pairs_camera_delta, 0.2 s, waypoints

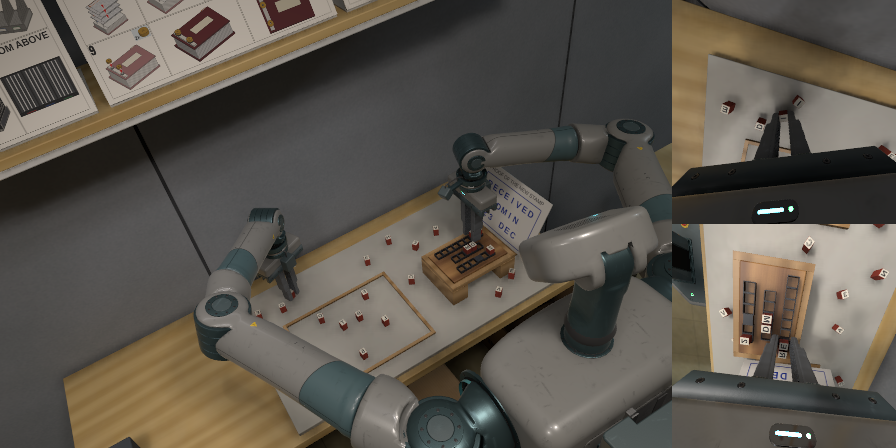R 347 23 1409, 17 70 69, -46 -56 69, 22. L -118 181 1461, 17 71 68, 60 -63 50, 15. Base. Camera 1968, -17 -71 -69

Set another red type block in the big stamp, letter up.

R: position x=-1 y=-3 z=-4 rotation rx=+0.0 ry=-0.1 rz=+0.0 grip=+8 | L: position x=+1 y=-3 z=-3 rotation rx=+0.2 ry=+0.1 rz=+0.2 grip=-6 | base forward=+0 left=+0 turn_left=+0.0
